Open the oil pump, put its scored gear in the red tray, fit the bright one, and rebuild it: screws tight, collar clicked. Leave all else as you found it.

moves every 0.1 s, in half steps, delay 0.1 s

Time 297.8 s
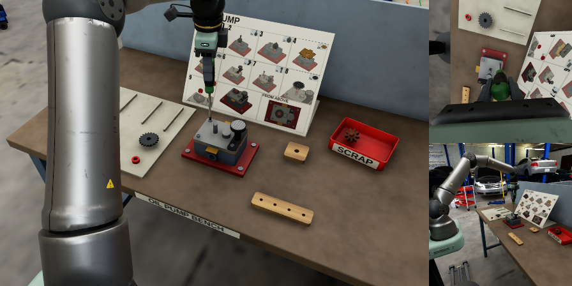C545 R493625443500600500523500597033e455546363

R500508500500588500500
R498508501499560498500
R498508501499548498500
R500508500498546501500
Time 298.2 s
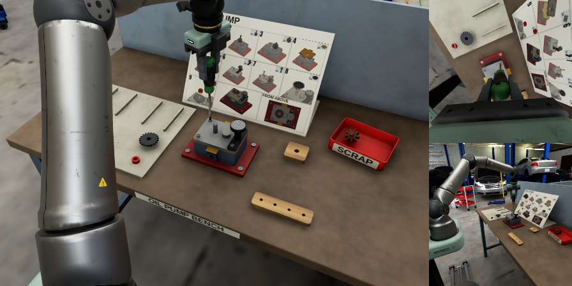C545 R493625443500600500570500571033e451548364

R500508500500546500500
R500500500500494500500
hold
hold
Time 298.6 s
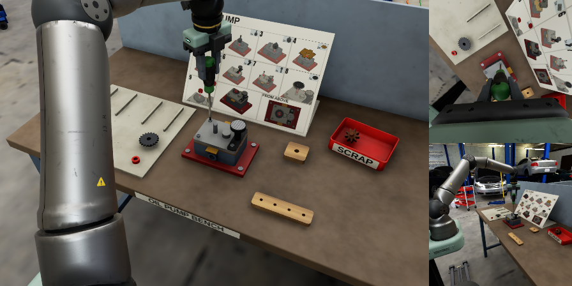C545 R493625443500600500576500565033e451548365

hold
hold
R501498502
R501494502500502500500
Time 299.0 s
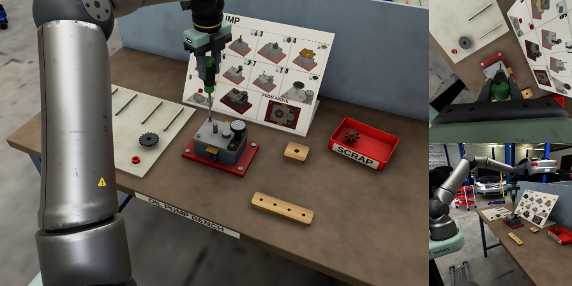C545 R493625443500600500576500565033e451548365

R498492501500508500500
R498494501500512500500
R500496500500510500500
hold
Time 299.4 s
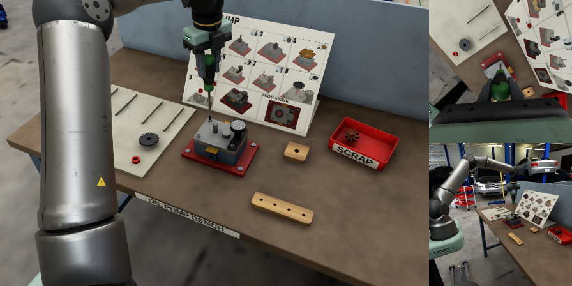C545 R493623443500600500580500561033e451548365

hold
hold
R500490500500454500500
R500480500499408498500
R499476498500394500500
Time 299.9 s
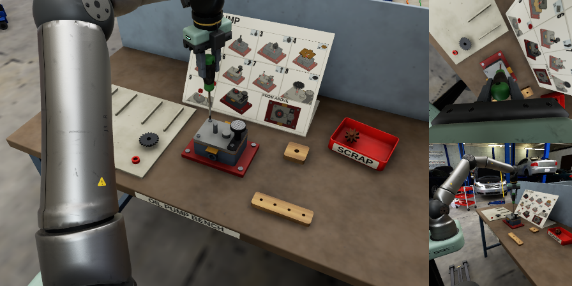C545 R493623443500600500571500570033e452547364

R498480494500394500500
R502480488500394500500
R504482483500394500500
R508484477498394501500
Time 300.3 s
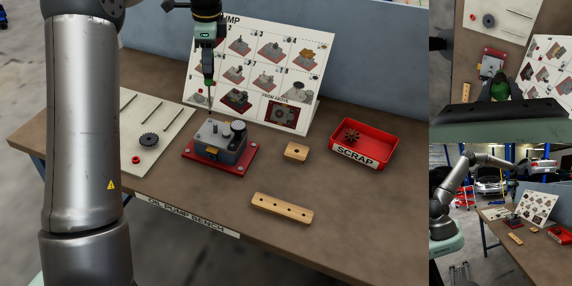C545 R493618442501600500498500600033e457543360

R511484474498394501500e518478474
R514486469500394500500
R517488466500392500500
R520490464500392500500
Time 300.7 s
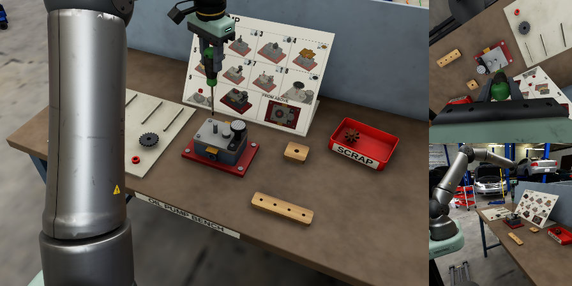C545 R495615436500600500426500567033e461538354

R519494462498394501500
R521498461497394499500
R523500461500392500500
R522500463500392500500
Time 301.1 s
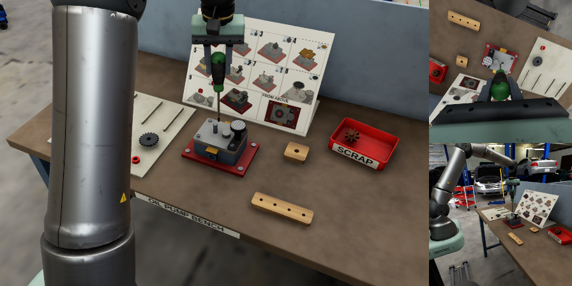C545 R499613428500600500400500492033e467533346

R521504466500394500500
R520508469500394500500
R519510471500394500500
R516512476500392500500
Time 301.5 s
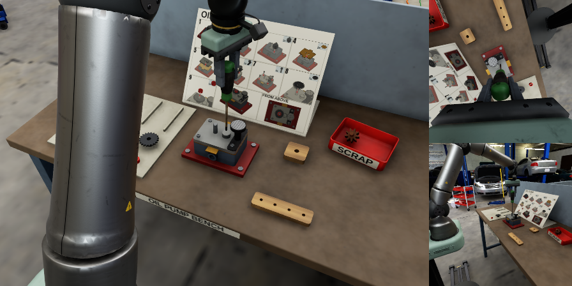C545 R504614420500600500438500422033e472529340

R514514482500392500500e513496489
R510516487500394500500
R504518494500394500500
R504522499499392498500
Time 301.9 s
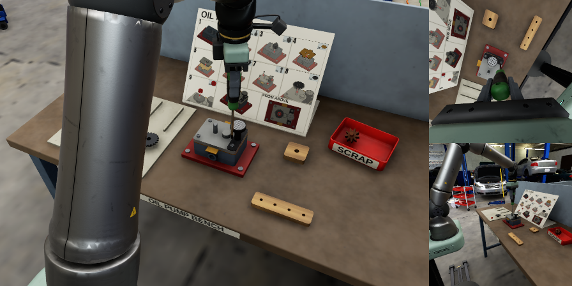C545 R507618416500600500514500401033e476528337

R503520501500400500500
R500518500500438500500
R499516498
R500510500
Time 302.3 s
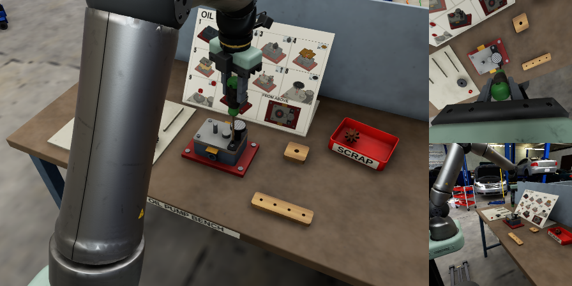C545 R507622416500600500573500432033e480529337

R501508502500500500500
hold
R500508500
R500508500500508500500
